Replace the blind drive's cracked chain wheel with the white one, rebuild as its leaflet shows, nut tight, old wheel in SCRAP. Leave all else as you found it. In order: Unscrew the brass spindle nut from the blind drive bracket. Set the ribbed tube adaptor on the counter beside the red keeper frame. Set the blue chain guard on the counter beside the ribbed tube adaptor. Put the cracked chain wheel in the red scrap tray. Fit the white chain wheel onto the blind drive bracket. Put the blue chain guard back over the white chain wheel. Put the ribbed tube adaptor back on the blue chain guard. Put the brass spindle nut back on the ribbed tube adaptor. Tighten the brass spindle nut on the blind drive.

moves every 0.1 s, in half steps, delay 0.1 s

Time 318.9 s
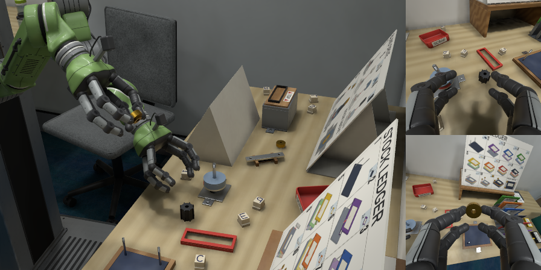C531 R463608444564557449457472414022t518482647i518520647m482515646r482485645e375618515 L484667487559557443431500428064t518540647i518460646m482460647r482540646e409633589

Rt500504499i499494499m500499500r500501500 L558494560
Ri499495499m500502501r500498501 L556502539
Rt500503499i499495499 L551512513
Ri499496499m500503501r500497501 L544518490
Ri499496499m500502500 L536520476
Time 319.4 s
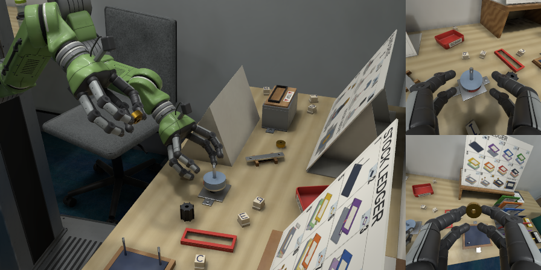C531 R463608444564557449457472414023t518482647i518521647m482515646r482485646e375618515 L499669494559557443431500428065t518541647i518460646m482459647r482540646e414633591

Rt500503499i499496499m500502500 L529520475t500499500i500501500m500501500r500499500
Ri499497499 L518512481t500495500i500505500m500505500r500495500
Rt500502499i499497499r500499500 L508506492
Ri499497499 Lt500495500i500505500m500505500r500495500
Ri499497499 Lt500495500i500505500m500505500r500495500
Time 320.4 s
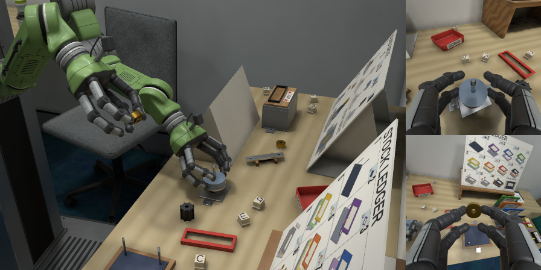C531 R463608444564557449457472414022t518482647i518520647m482514645r482486645e375618515 L503672490559557443431500428021t518520643i518484642m482468646r482532646e418630586

Rt501504498i499495498m500501500r500499500 Lt500511503
Rt501503499i499496499m500502501r500498501 Lm500502501
Ri499496499r500497500 L499482503r500497500
Rt500504499i499495499m500501500r500499500 L499458503
Ri499495499 L499434503
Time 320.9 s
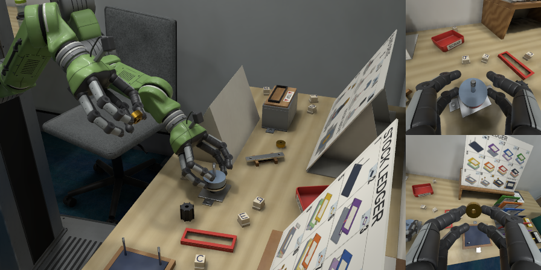C531 R463608444564557449457472414023t519482647i518521647m482515646r482484646e375618515 L503668490559557443431500428046t518531646i518469646m482466647r482534647e418630586

Ri499494498m500499499r500501500 L499422503m500504499r500496500
Ri499493498r500502500 L491422499m500505499
Ri499493498 L479440496r500495500
Ri499494498 L456470488m500505499
Ri499494498r500499500 L432500479
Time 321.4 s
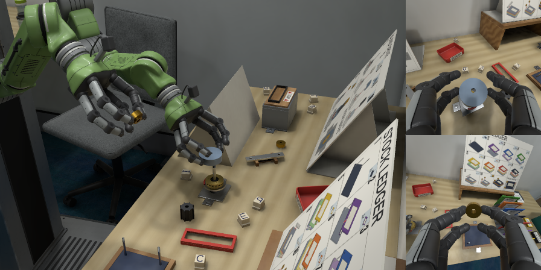C531 R463608444564557449457472414022t519482647i518520647m482515645r482486645e375618515 L499653489559557443431500428046t518531646i518469646m482467647r482534647e416629586

Ri499495499m500501501 L415526473r500494499
Rt500503499i499496499r500498500 L412542472m500506499
Ri499496499 L423550478
Ri499496499m500501500 L441556484r500493498
Ri499496499 L461564490
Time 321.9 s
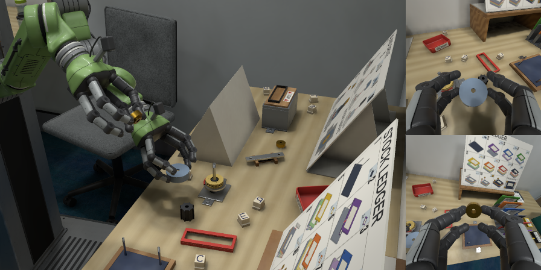C531 R463608444564557449457472414023t519482647i518521647m482516646r482484646e375618515 L479664482560557444431500428046t518531646i518469646m482467647r482533647e408632587

Ri499495499 L480568493
Rt500504499i499494498m500499500r500501500 L491564499m500507498
Rt500505498i499493497m500497499r500502499 L496552502r500493499
Ri499493497r500503499 L497532503m500508498
Ri499494499r500502500 L497512503m500508499r500492499
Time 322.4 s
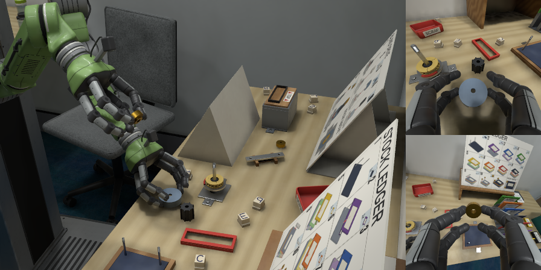C531 R463608444564557449457472414022t519482647i518520646m482514645r482485645e375618515 L476678480559557443431500428046t518531646i518469646m482467646r482533646e407633586

Rt500506498i499492498m500498499r500502499
Rt500507498i499489497m500496499r500504499
Ri499490497m500497499r500503499 Lt500502500i500498500
Rt500506498i499491497m500499500r500501500 Lt500507500i500493500m500502499r500499499
Rt500505499i499493498m500502501r500498501 Lt500511500i500489500m500495500r500505500
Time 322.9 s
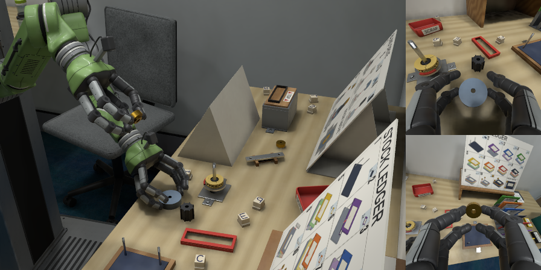C531 R463608444564557449457472414022t519482647i518520647m482511644r482489644e375618515 L476679481559557443431500428051t518534646i518467646m482467646r482533646e407633586

Rt500504499i499494498m500503501r500497501 Lm500494500r500506500
Ri499495499m500504501r500496501 Li500494500m500493500r500507500
Rt500503499i499496499 Lm500494500r500506500
Ri499496499m500503501r500497501
Ri499496499
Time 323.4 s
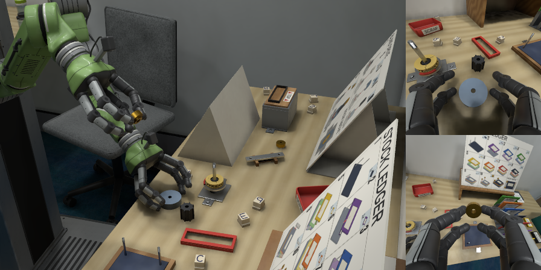C531 R463608444564557449457472414023t519482647i518520647m482516646r482484646e375618515 L476679481559557443431500428069t518542646i518457647m482458646r482542646e407633586

Ri499497499r500498501
Ri499497499m500501500 L491490510r500501500
Ri499497499m500501500 L481478523t500499500i500501500m500501500r500499500
Rt500502499 L487468531t500495500i500505500m500505500r500495500
L508466536
Rt500503499i499496499 L539470536t500495500i500505500m500505500r500495500
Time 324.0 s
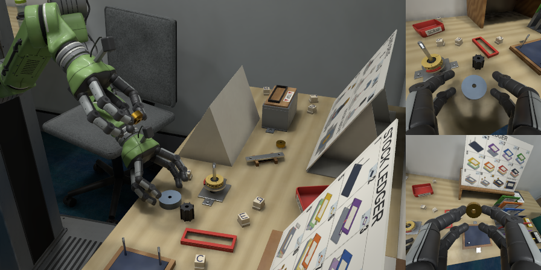C531 R463608444564557449457472414023t519482647i518521647m482517646r482483646e375618515 L474674485559557443431500428064t518540646i518460647m482460646r482540646e405635592

Rt500505499i499493498m500497499r500503499 L568474532t500498500
Rt500507498i499491497m500495498r500505498 L584476530t500492499i500512498m500512498r500488498
Ri499490497r500505498 L586480529t500498500i500504500m500504500r500496500
Rt500505499i499492498m500498500r500502500 L575488518i500499500m500499500r500501500
Rt500504499i499494499m500501501r500499501 L563500506t500503501m500495501r500505501
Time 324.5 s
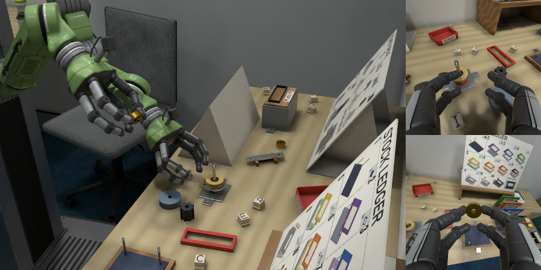C531 R463608444564558449457472414022t519482647i518520647m482513644r482487644e375618515 L493668493559557443431500428049t518533646i518468646m482469646r482531646e412633591

Ri499495499m500503501r500497501 L549512492
Rt500503499i499495499 L534518483t500499500i500500501m500500501r500500501
Ri499496499m500503501r500497501 L519516483t500495500i500505500m500505500r500495500
Ri499496499 L508508492t500495500i500505500
Ri499496499 Lt500495500i500505500m500505500r500495500
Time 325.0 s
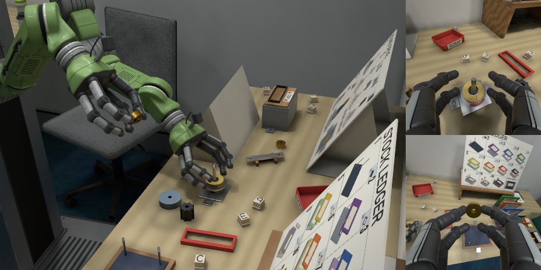C531 R463608444564557449457472414023t519482647i518521647m482516646r482484646e375618515 L503672490559557443431500428049t518532647i518467647m482467647r482533647e418630586

Rt500502499i499496499r500499500 Lt500495500i500505500m500505500r500495500
Rm500501500r500499500 Lt500497499i500504499m500505499r500495499
Ri499497499 Lt500491498i500512497m500513497r500487497
Lt500486496i500520494m500521494r500479494
Lt500487496i500519494m500523493r500477493
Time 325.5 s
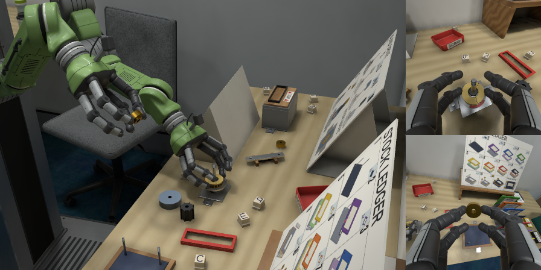C531 R463608444564557449457472414023t519481647i518521647m482517646r482483646e375618515 L503672490559557443431500428029t518523645i518478645m482472646r482528646e418630586

Lt500507502i500491503m500501500r500499500
Ri499496499
Rt500503499m500499500
L499482503m500502500r500498500
L499458503m500503500
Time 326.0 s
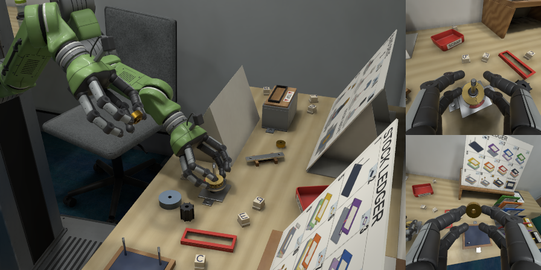C531 R463608444564557449457472414023t519482647i518521647m482517646r482483646e375618515 L503672490559557443431500428036t518526646i518474646m482471647r482529647e418630586

L499428503r500497500
Rm500501500 L499406503r500496500
L498406501m500504499
L498424501r500496499e505494491
L499454503r500496499e504498494
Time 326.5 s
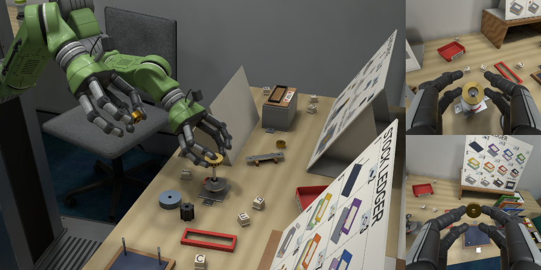C531 R463608444564557449457472414023t519482647i518521647m482517646r482483646e375618515 L503653490559557443431500428037t518527647i518473647m482472647r482528647e419628585

L499478503m500504499r500495499e501500497
Rm500499500r500501500 Lm500505499r500495499e499498498
Ri499495499
hold
Lr500494498 B503500500
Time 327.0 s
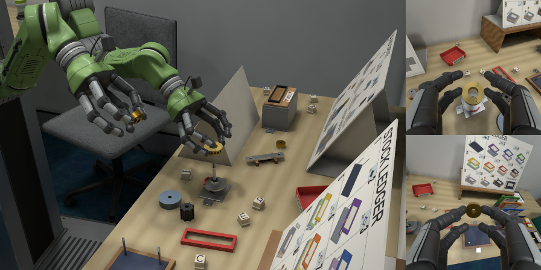C531 R463608444564557449457472414023t519482647i518520647m482517646r482484646e375619515 L503648490559557443431500428037t518527647i518473647m482472647r482528647e419628585

Ri499496499r500499500 Lm500506499 B510499500
Rm500501500 B520498500
Ri500497499 B530497500
Lm500507499r500494499 B538497500
B545497500
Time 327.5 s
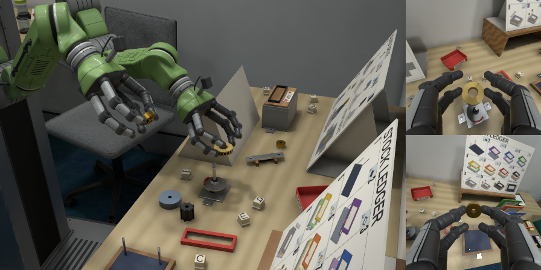C531 R473608440564557449457472414023t519482647i518521647m482517646r482483646e386619511 L513648486560557443431500428037t518527647i518473647m482472647r482528646e430628581

L504502500r500493499 B550496500
Ri500496499 B554496500
Rm500499500r500501500 Lm500507498 B555496500
B554496500
Ri500495498 Lm500508498 B551495500
